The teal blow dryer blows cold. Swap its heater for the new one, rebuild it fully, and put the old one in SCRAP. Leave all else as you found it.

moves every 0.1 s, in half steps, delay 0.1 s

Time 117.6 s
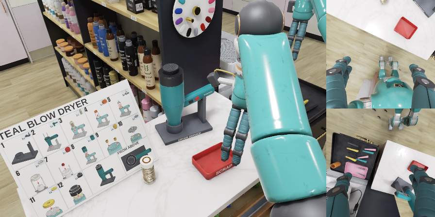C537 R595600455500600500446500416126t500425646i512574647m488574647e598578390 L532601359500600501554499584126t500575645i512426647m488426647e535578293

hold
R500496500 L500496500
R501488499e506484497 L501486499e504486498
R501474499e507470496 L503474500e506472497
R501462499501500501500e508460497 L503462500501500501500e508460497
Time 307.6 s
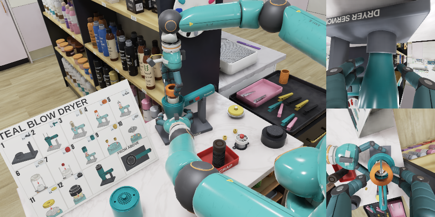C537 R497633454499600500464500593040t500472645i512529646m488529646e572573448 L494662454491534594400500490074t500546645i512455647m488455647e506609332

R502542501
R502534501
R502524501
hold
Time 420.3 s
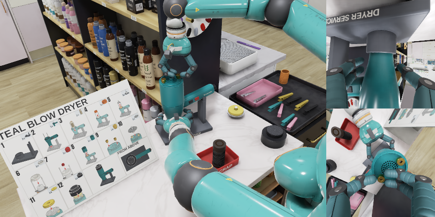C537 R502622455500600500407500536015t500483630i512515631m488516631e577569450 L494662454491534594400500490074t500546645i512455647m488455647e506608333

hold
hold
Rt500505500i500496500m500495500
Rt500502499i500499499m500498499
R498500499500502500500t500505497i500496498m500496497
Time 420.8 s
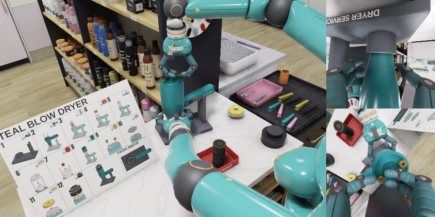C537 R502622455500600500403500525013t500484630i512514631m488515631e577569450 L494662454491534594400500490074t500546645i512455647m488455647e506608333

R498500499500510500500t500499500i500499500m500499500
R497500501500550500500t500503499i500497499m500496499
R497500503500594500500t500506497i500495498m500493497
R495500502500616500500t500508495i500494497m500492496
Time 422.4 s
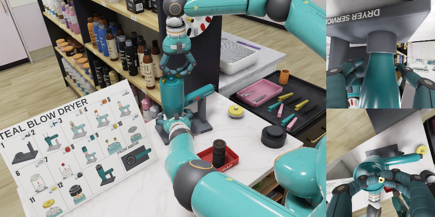C537 R502622458500600500598500518004t500488630i512506629m488513631e576565449 L494662454491534594400500490074t500546645i512455647m488455647e505608333

R506504496497620501500t500505497i500499500m500493497e507486499
R504502495497620501500t500507496i500497498m500491496
R504502495498620499500t500508496
R502504494498620499500i500498499
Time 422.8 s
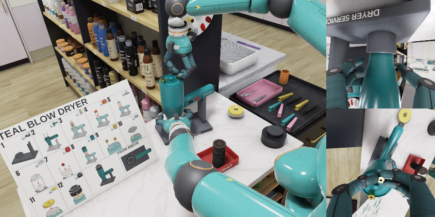C537 R503622457500600500568500427005t500487629i512507629m488513631e578563448 L494662454491534594400500490074t500546645i512455647m488455647e506608333

R500504494498620499500t500507496
R500504494498620499500i500500501m500492497
R499504493498620499500t500506497i500501501
R498504495500620500500t500505497i500502501m500493497e498486495
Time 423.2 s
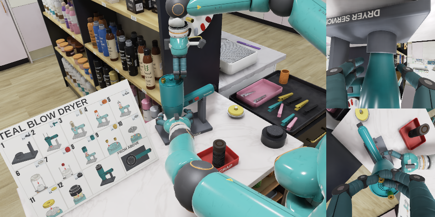C537 R504622456500600500486500401004t500488629i512505628m488513631e578561448 L494662454491534594400500490074t500546645i512455647m488455647e506608333

R496504494500620500500t500504498
R495504496497620501500
R495504496497612501500m500494498
R496504498498570499500m500493497
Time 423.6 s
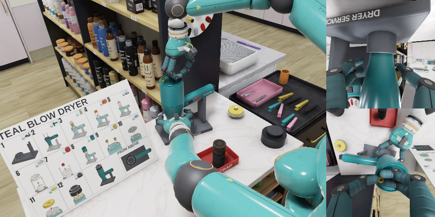C537 R503622455500600500414500449005t500488629i512507629m488513631e578559447 L494662454491534594400500490074t500546645i512455647m488455647e506608333

R498504499498526499500
R500504500500504500500
R500504500t500505497
Rm500492497
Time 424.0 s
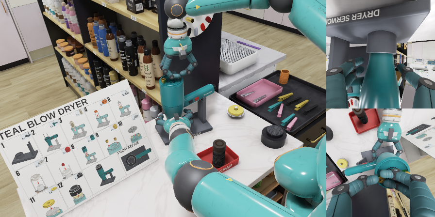C537 R503622455500600500402500479005t500488629i512507629m488513631e577558447 L494662454491534594400500490074t500546645i512455647m488455647e506608333

R500500500500500500500
Rm500493497
Rm500492497
hold
Rt500504498m500493497
R500502500t500502499m500497499
R500504500500494500500t500499500m500501500
R502504501501458498500t500498500i500502500m500502500
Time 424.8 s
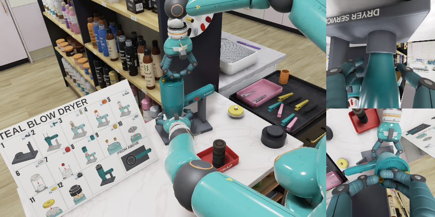C537 R503622455500600500402500479005t500487630i512507629m488513632e577558447 L494662454491534594400500490074t500546645i512455647m488455647e506608333

R503504503501414498500t500496500i500504500m500504500
R503502503500390500500t500496500i500505500m500505500
R504500506502384501500i500505501m500503500
R504500506503382499500
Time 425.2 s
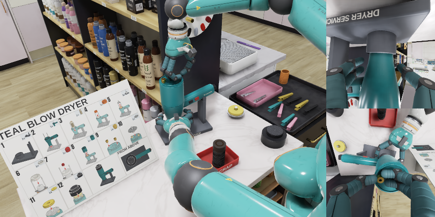C537 R503623455500600500426500432011t500484630i512510629m488516631e578560448 L494662454491534594400500490074t500546645i512455647m488455647e506608333

R502500505503382499500m500499500
R500500506501384498500i500502501
R500500506500382500500t500501500i500502501e497504501
R498500506502382501500
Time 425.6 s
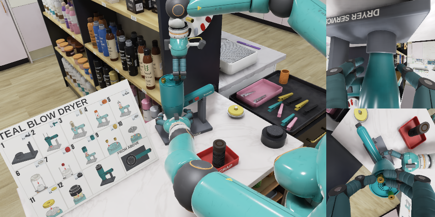C537 R504622456500600500504500400015t500483630i512513630m488516631e578563449 L494662454491534594400500490074t500546645i512455647m488455647e506608333

R496498505502382501500
R494500504503384499500i500501500m500500499
R494502504503384499500
R495502502503382499500
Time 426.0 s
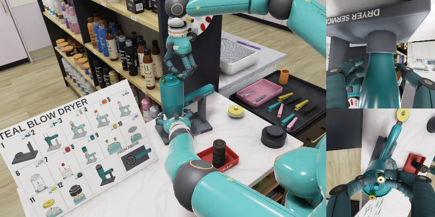C537 R503622457500600500580500439014t500484630i512515631m488516631e578564449 L494662454491534594400500490074t500546645i512455647m488455647e506608333

R494500500500382500500
R494500498500382500500e494502498
R494502498503382499500
R494500498503382499500
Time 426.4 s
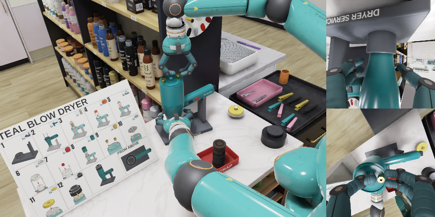C537 R502623457500600500597500522014t500484630i512515630m488516630e576566449 L494662454491534594400500490074t500546645i512455647m488455647e506608333

R497502497503384499500
R498500495500384500500
R498500495500382500500
R498500495502382501500
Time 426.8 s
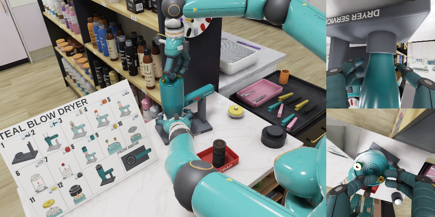C537 R501622457500600500546500589014t500484630i512515630m488516630e575567449 L494662454491534594400500490074t500546645i512455647m488455647e506608333

R500500494502386501500
R502500496501422498500
R501500498501468498500
hold
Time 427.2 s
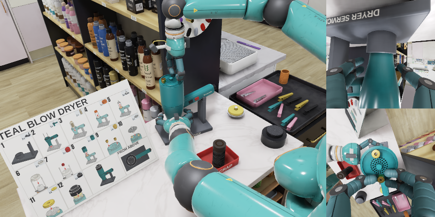C537 R501623456500600500472500596014t500484630i512515630m488516630e575569449 L494662454491534594400500490074t500546645i512455647m488455647e506608333

hold
Rt500503500i500498500m500498500
Rt500505500i500495500m500495500
hold
R500500500499502502500t500504500i500495500m500495500
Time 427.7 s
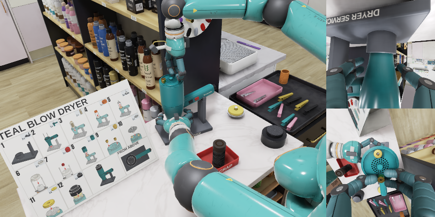C537 R501622456501600500469500595010t500486630i512513631m488514630e575569449 L494662454491534594400500490074t500546645i512455647m488455647e506608333

Rt500499500i500495500m500501500
R500502500500508500500i500495500m500500499e501492498
R499502502500544500500i500495500
R500500504498580499500t500504498i500499499m500496499
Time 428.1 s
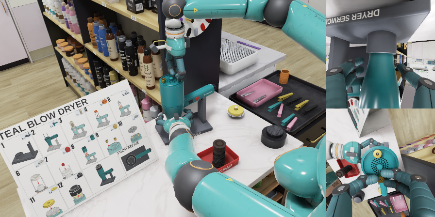C537 R501622456500600500472500596006t500487630i512507631m488513631e576568449 L494662454491534594400500490074t500546645i512455647m488455647e506608333

R500500504498574499500
R499500502500550500500
R499500502500538500500t500505497i500500499m500495498
R501502503500534500500i500499499m500494498
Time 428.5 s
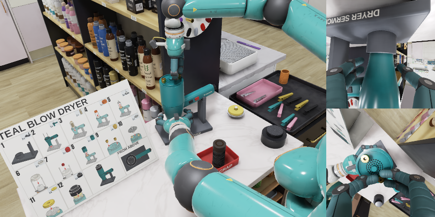C537 R500622456500600500520500598005t500487630i512506630m488513631e575567449 L494662454491534594400500490074t500546645i512455647m488455647e506608333

R501502503500534500500t500506497
R501502503500534500500i500498499m500493497
R501502503499534502500
R502502501499534502500t500507496i500498499m500492497
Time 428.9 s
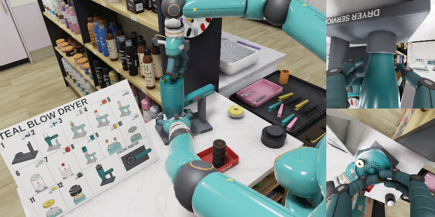C537 R501622457500600500542499591004t500488630i512505629m488513631e575567449 L494662454491534594400500490074t500546645i512455647m488455647e506608333

R502502501498536499500
R501502503498536499500t500508495i500498499m500491496
R499502502500534500500
R501502503500536500500t500509494i500498499m500490495
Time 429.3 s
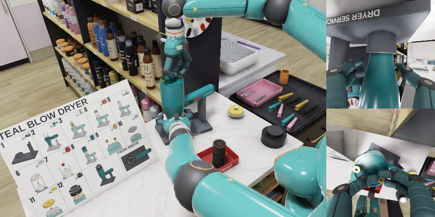C537 R501622457500600500567500575003t500488630i512503628m488514631e576567449 L494662454491534594400500490074t500546645i512455647m488455647e506608333

R502502501500550500500
R503502503500562500500t500510494i500498499m500489495e504490500
R501502503500552500500
R502502501499536502500t500511493i500498499m500487494
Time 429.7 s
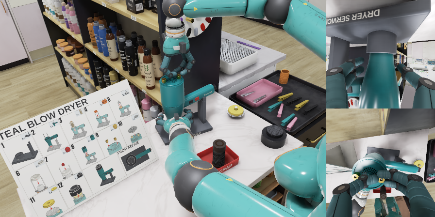C537 R501622457500600500589500546002t500488630i512501627m488514631e576566449 L494662454491534594400500490074t500546645i512455647m488455647e506608333

R502502501499528502500
R502502501500524500500t500512492i500498499m500486493
R502502501500524500500
R502502501500528500500t500513491i500498499m500485493
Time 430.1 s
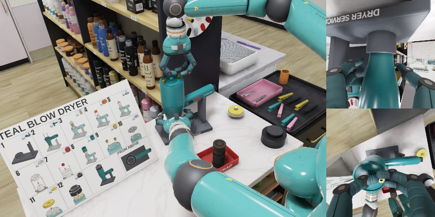C537 R502622458500600500597500524001t500489630i512500626m488514631e576565449 L494662454491534594400500490074t500546645i512455647m488455647e505608333

R502502501500544500500
R503502499498562499500t500514490i500497499m500484492
R503502499498572499500
R504502500500576500500t500515489i500496498m500483491
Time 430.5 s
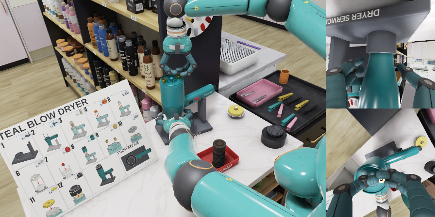C537 R502622458500600500600500491001t500489630i512499626m488514631e577565449 L494662454491534594400500490074t500546645i512455647m488455647e505608333

R503502499500576500500
R503502497499574502500
R503502497499574502500t500516489m500482491e504490500
R503502497498574499500
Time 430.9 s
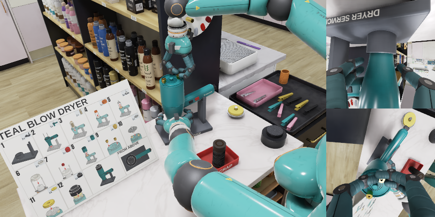C537 R503622458500600500580500439000t500489630i512498626m488514631e578564449 L494662454491534594400500490074t500546645i512455647m488455647e505608333

R502502496498574499500
R502502496500576500500
R502502494500576500500
R500502494500574500500
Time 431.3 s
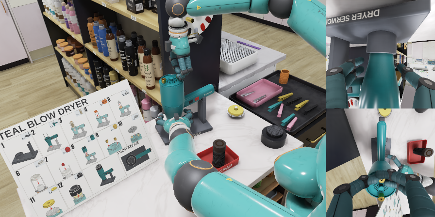C537 R503622457500600500535500406000t500489631i512498627m488514632e578563449 L494662454491534594400500490074t500546645i512455647m488455647e506608333

R500502496497574501500
R500500500500488500500
hold
Ri500496497m500481489
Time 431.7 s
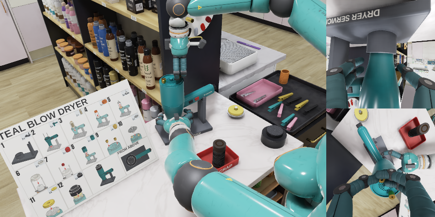C537 R504622456500600500495500400000t500489631i512498627m488514632e579562449 L494662454491534594400500490074t500546645i512455647m488455647e506608333

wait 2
Rt500512492i500497498m500485492
Rt500504498i500499500m500495498
Rt500499500i500501500m500501500
Rt500498500i500502500m500502500
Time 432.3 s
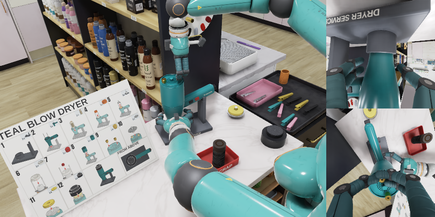C537 R504622457500600500513500401000t500489631i512499627m488514632e579563449 L494662454491534594400500490074t500546645i512455647m488455647e506608333

Rt500496500i500504500m500504500
R500498500t500495500i500505500m500505500
R500486500t500488499i500518502m500511499
R500468500t500483500i500524503m500517502
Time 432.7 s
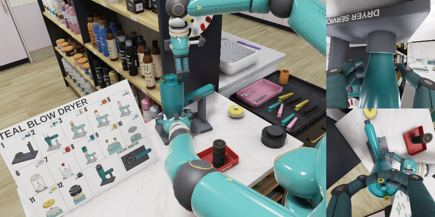C537 R504622456500600500514500401009t500484631i512503627m488518632e579563449 L494662454491534594400500490074t500546645i512455647m488455647e506608333

R506446502500496500500t500482503i500531511m500523513
R517440505500494500500t500483511i500531518m500522514
R553476518500492500500t500480514i500523514
R589524530500488500500i500513507m500508503
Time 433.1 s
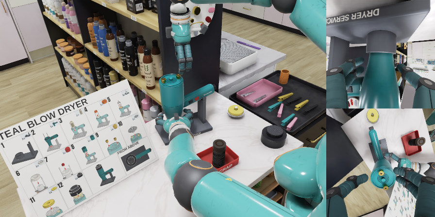C537 R506611457500600501517501401062t500462638i512540643m488544644e580559448 L494662454491534594400500490074t500546645i512455647m488455647e506608333

R603550534500488500500i500505502m500502502
R597554531500488500500m500501501
R592556529500488500500
R588560528501488498500
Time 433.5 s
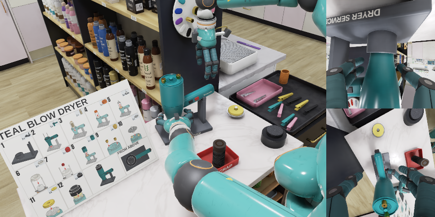C537 R528621464500600501526501403081t500451646i512548647m488549647e600561453 L494662454491534594400500490074t500546645i512455647m488455647e506608333

R584566526499488497500
R576574525498488499500
R564584522500490500500
R555592518500490500500
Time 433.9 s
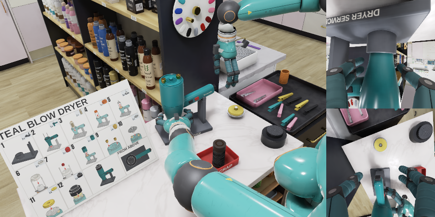C537 R543634469500600500533500406080t500451645i512548647m488549647e616565454 L494662454491534594400500490074t500546645i512455647m488455647e506608333

R546596515500488500500e519510501
R540596514500488500500
R532584511500490500500
R529572510501492498500
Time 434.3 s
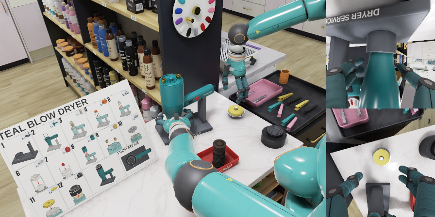C537 R555657473500600500542500409080t500451645i512548647m488549647e621568454 L494662454491534594400500490074t500546645i512455647m488455647e506608333

R519548508502494501500
R511530505
R506514502
R502504501
